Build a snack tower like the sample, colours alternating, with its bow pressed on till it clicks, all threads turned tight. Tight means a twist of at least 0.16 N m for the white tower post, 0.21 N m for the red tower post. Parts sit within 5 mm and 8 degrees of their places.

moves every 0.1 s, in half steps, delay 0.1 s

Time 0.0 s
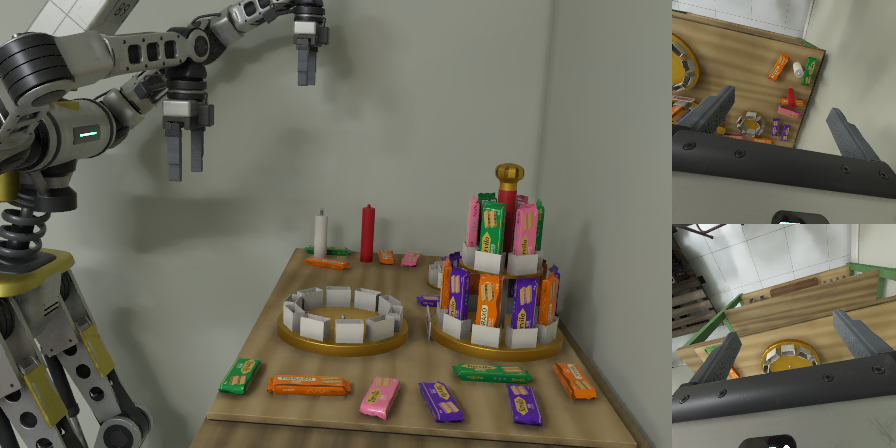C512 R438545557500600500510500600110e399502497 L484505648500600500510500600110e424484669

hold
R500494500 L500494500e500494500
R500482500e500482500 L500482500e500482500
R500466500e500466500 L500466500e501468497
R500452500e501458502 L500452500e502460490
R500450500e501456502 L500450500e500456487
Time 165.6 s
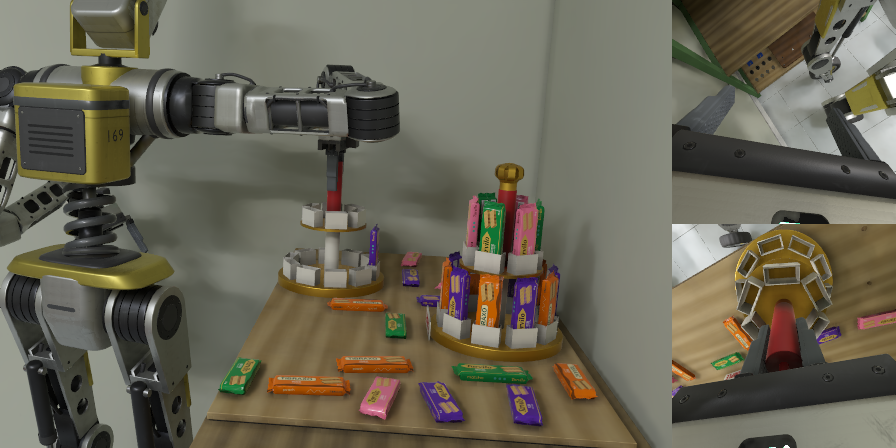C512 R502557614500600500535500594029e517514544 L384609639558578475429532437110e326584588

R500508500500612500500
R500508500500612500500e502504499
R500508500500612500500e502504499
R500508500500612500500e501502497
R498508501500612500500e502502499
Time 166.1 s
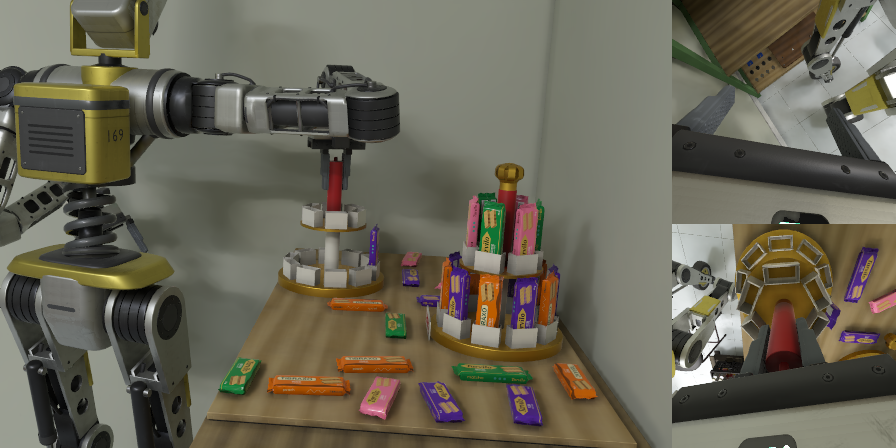C512 R502557614500600500599500516029e517514544 L384609639558578475429532437110e326584588

R498508501500612500500
R498508501500610500500
R498508501500610500500
R498508501500612500500
R498508501500612500500
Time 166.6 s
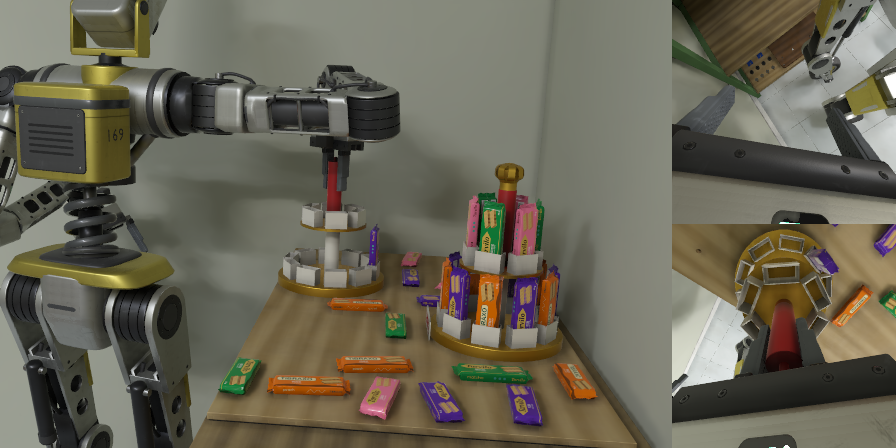C512 R502557614500600500563500422029e517514545 L384609639557578475429532437110e326584588

R498508501500612500500
R498508501500612500500
R498508501500612500500e501502497
R498508501500612500500e501504497
R500508500500614500500e500504500
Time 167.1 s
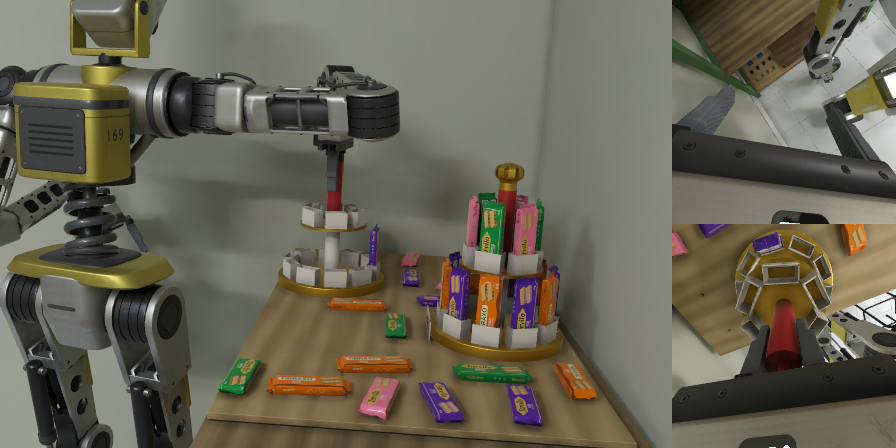C512 R502557614500600500465500406030e517513544 L384609639557578475429532437110e326584588

R500508500500610500500
R500506500500570500500
R502504499500528500500
R501504497
hold
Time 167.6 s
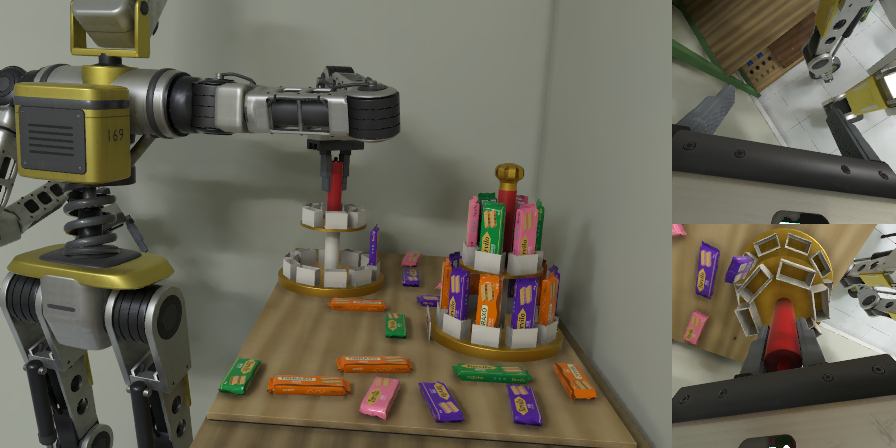C512 R502557614500600500418500442029e517514545 L384609639557578475429532437110e326584588

R501504497500504500517
hold
hold
hold
R500498500
R500482500
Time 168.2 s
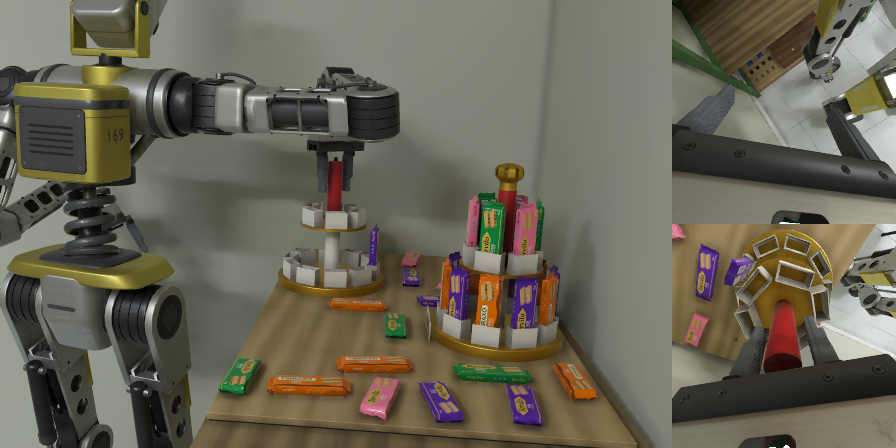C512 R502558614500600500417500444046e517514544 L384609639557578475429532437110e326584588

R500460500
R498432505501496502500
R493418512503486501500
R481448535506458499500
R472490558511432499500
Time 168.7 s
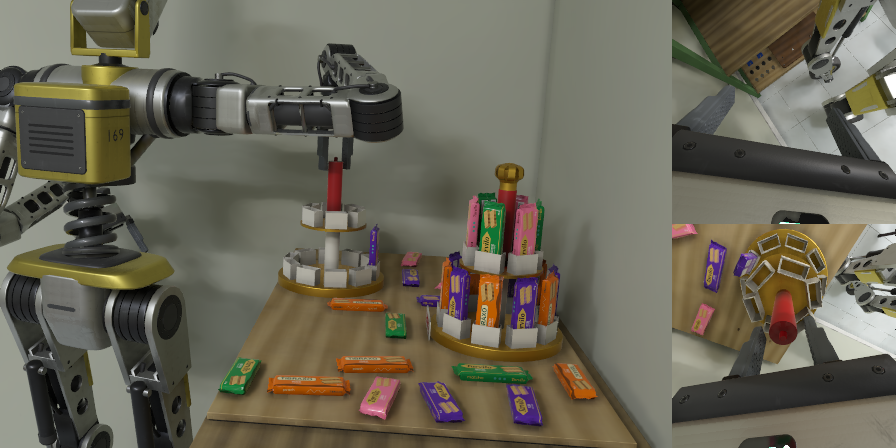C512 R501544615500600501420500440046e519513549 L384609639557578475429532437110e326584588

R479524568513420498500
R491542566514416496500
R508552563514416491500
R522558560515418489500
R536564558514420487500
